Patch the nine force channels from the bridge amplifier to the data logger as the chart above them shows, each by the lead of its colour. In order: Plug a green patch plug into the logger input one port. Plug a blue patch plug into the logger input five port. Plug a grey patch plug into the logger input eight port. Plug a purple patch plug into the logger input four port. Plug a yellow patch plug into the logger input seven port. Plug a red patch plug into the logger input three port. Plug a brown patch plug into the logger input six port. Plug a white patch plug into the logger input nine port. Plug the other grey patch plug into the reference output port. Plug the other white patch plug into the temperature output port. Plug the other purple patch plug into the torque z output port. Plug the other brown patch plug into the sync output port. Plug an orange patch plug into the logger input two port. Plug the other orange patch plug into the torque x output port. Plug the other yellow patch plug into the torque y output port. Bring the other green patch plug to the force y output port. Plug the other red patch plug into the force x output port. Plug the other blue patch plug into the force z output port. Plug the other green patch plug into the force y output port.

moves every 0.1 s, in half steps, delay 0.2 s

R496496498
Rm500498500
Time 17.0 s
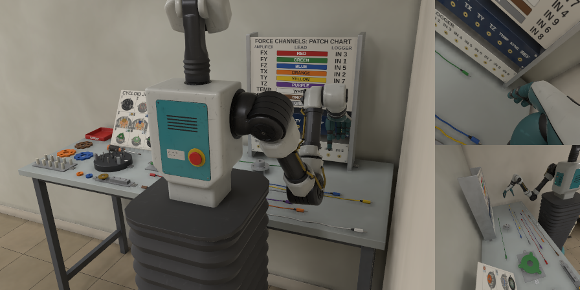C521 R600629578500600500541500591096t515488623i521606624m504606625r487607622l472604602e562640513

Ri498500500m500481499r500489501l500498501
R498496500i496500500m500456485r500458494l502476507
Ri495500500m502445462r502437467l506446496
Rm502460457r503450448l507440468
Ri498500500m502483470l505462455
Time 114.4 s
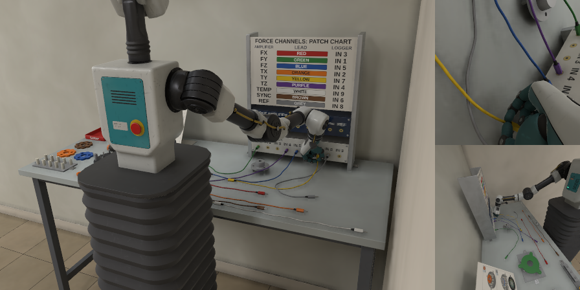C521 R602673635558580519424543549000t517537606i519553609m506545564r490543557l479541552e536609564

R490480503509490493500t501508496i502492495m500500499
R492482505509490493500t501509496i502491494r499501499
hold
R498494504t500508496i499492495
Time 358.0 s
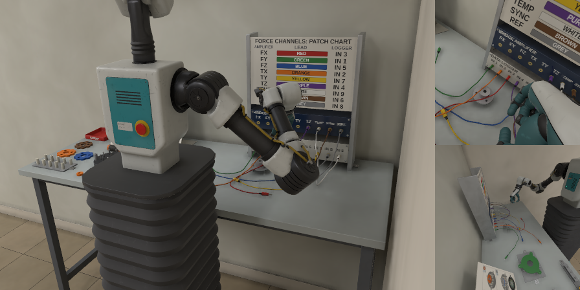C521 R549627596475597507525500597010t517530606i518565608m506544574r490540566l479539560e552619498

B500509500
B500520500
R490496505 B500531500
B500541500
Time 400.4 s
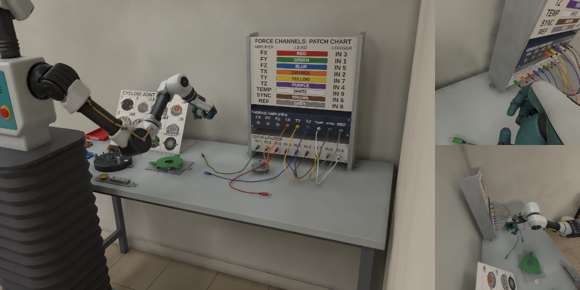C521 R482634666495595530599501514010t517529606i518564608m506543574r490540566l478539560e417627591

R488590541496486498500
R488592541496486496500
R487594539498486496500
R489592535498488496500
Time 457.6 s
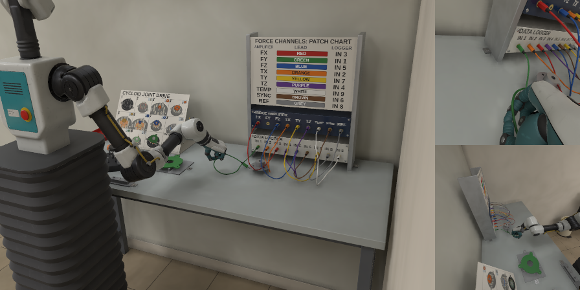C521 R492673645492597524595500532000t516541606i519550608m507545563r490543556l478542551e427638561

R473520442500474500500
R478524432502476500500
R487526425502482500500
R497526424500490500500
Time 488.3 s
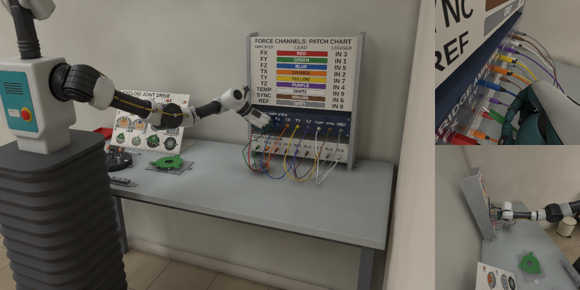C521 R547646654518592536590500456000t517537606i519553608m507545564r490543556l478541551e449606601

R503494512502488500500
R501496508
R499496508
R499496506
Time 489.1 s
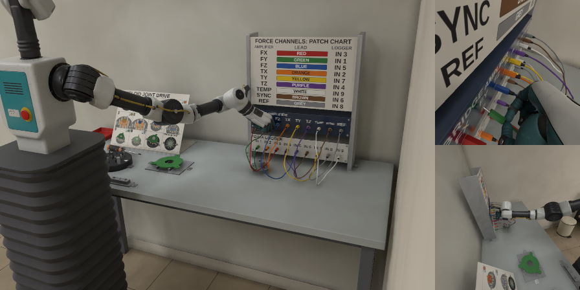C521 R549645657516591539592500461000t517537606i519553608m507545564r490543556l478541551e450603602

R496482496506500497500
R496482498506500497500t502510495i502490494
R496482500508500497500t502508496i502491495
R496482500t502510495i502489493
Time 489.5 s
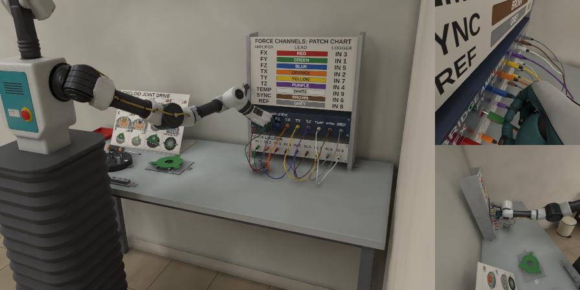C521 R549643657517589542592500461000t517537606i519553609m507545563r490543556l478541551e450606599

R496488502504498498500t502512493i502487491
R498492504t502514492i502486490
R499496506t502515491i503484488
R499496506502500500500t503517490i504483487
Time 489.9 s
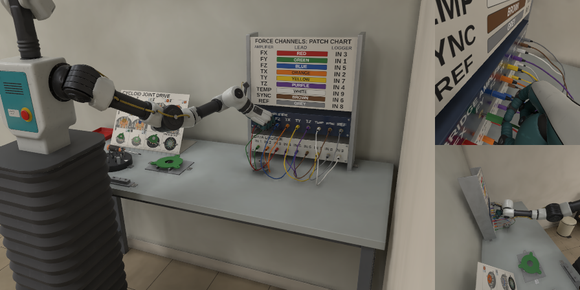C521 R549641657518588544592500462000t517538606i519553609m507545563r490543556l478541551e450607598

Rt503518489
hold
hold
Rt503515491i504484488
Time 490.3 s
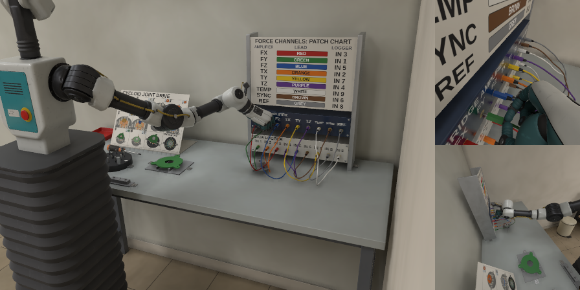C521 R549642657518587545592501462000t517538606i519553609m507545563r490543556l478541551e450606599

Rt502513493i503486490
Rt502512493i503487491
Rt502511494i503488492
hold
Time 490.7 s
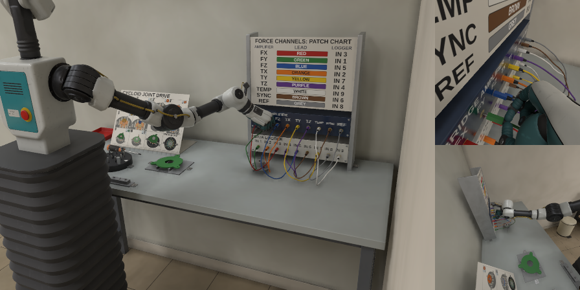C521 R549642657518587545592501462000t517538606i519553609m507545563r490543556l478541551e450606599

Rt502510495i503489493
hold
Rt502509495i502490493
hold
R497494506
R497492510
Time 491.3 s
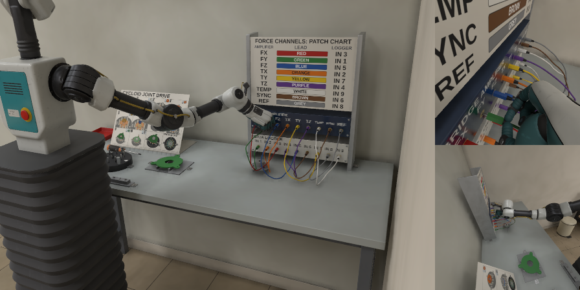C521 R549642657518587545592501462000t517538606i519553609m507545563r490543556l478541551e450606599

R496492518
R496492524t500509495
R497492528i499490493
R497492532
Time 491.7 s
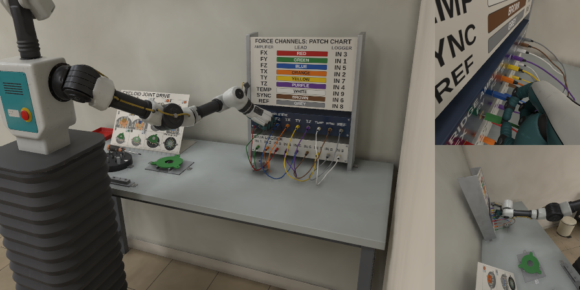C521 R549642657518588544592501461000t519537606i522554610m507545563r490543556l478541551e450605600

R499492530
hold
R500494518
hold
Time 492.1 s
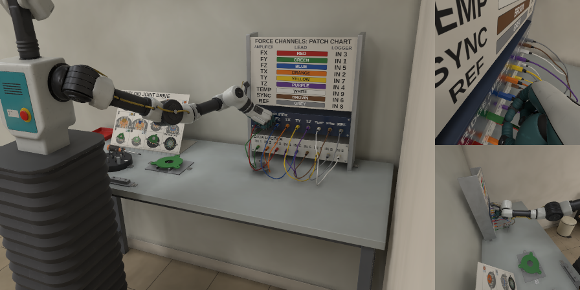C521 R549641660518588544592501461000t517538606i519554609m507545563r490543556l478541551e450602603

hold
hold
R499494508
R498496500
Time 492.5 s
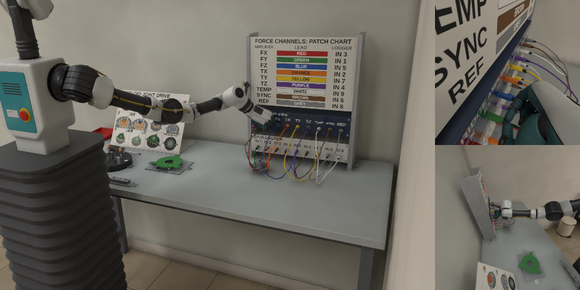C521 R549641660518588545592501461000t517538606i519554609m507545563r490543556l478541551e450602603

R498496496
R495496494
R493496495
hold
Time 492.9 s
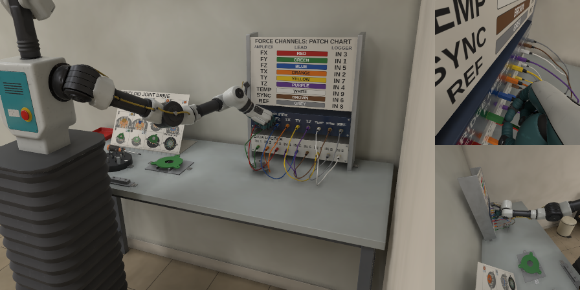C521 R549641660518587545592501462000t517538606i519554609m507545563r490543556l478541551e450605601

Rt501506498i502492496l500501499
Rt500504499i501494497l501500500
Rm500500501r500500501
Rt500505498r500499501
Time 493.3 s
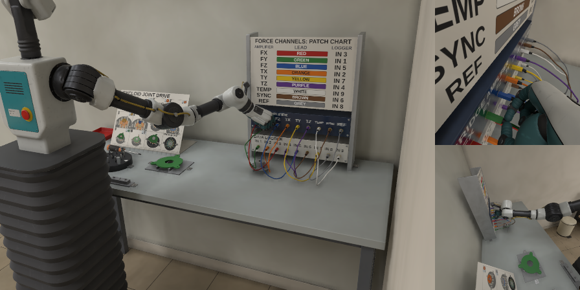C521 R549641659518587545592501462000t518537606i520554609m507545563r490543556l478542551e450605600

Ri501494496m500500501l500500501
R498496500t500502498i501498497m500500502r500499502
R500496502t500496499i500506498m499500504r500497504l501499503
Rt500493500i499511499m499499509r500499505l501498506
R498496502t500492501m500499505r500499504l500499504
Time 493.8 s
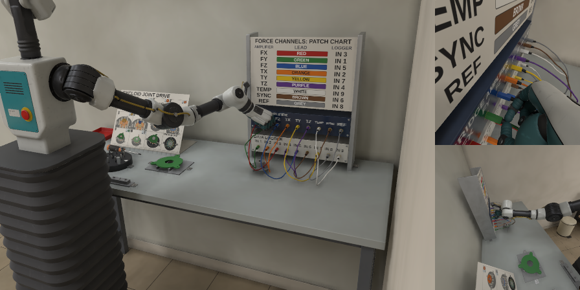C521 R549641659518587545592501462000t518537607i519553609m507545564r490542557l478541552e450605600

Rm500500502
Rt500498500m500500502r500500502l500500502
Rm500500504r500500502
Rr500500502
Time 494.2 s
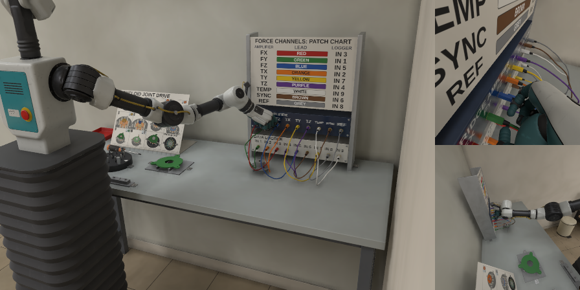C521 R550642660518587545592501462009t518529607i518564608m506544571r490540563l478540557e450603601

R496494496t499494500i499506500r500500502l501500501
R495490494t499491500i499508500
R493484493t499489500i499508500
R491478489t499491500i499507500
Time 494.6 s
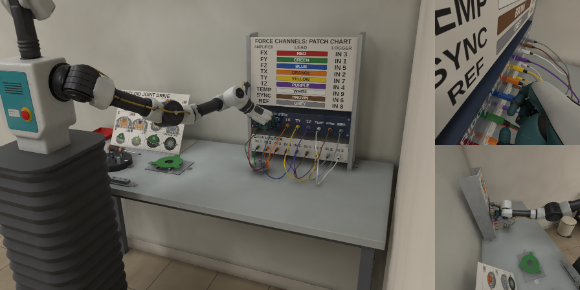C521 R550641660518587545592501462013t517527606i518566608m506544574r490540565l479540559e450604601

R488468483t499497500i499503500
R485458471t500502500i499500500
R480450460i500499500
R475444446i500499500
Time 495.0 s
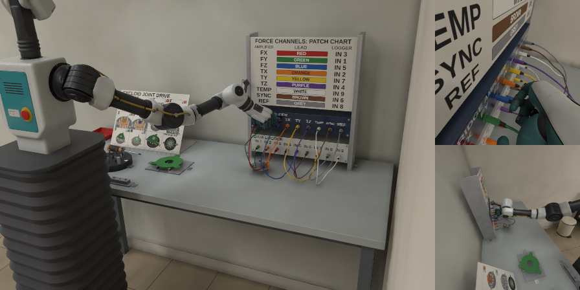C521 R549638658518587545592501462027t516518606i516574608m506544574r490540566l479540559e451606599

R468440439t500501500i500499500
R466440433t500501500
R466442435
R471454448
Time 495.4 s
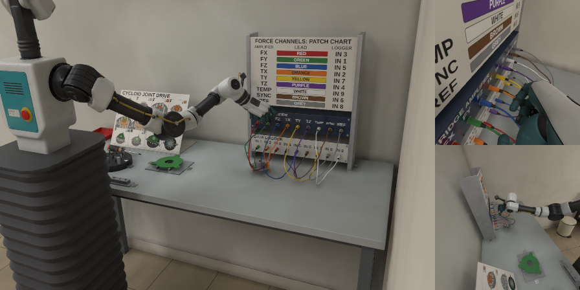C521 R544627647519587545592500462023t516521606i516573608m506544574r490540566l479540559e454613583

R478464462
R488480479
R493490491
R496496498
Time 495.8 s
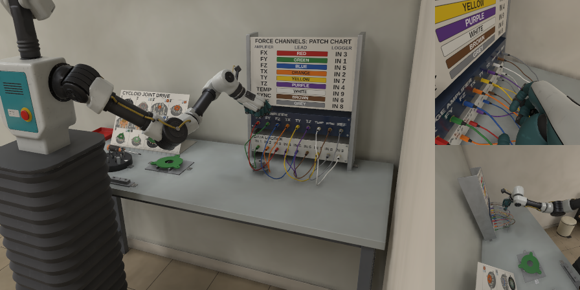C521 R540620638518587545592500462022t516521606i517573608m506544574r490540566l479540559e456613573

hold
hold
hold
hold
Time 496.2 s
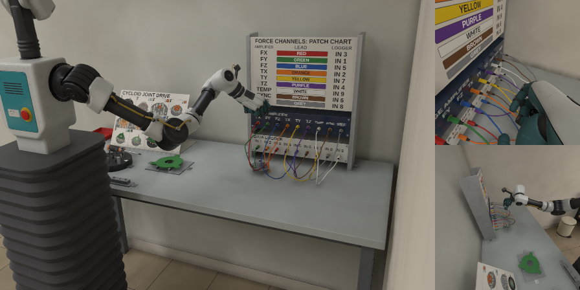C521 R539619637518587545592501462022t516521606i517573608m506544574r490540566l479540559e457613571

hold
hold
hold
hold
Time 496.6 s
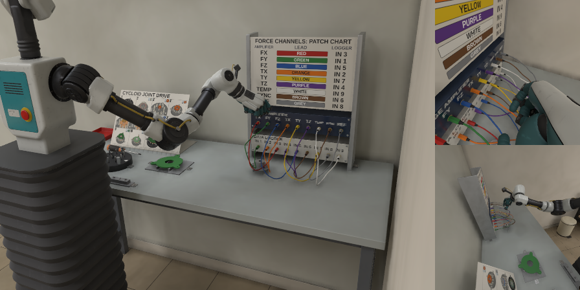C521 R539619637518587545592501462022t516521606i517573608m506544574r490540566l479540559e457613571

hold
hold
hold
hold
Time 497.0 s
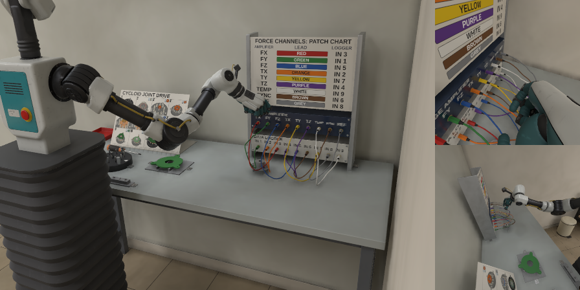C521 R539619637518587545592501462022t516521606i517573608m506544574r490540566l479540559e457613571

done
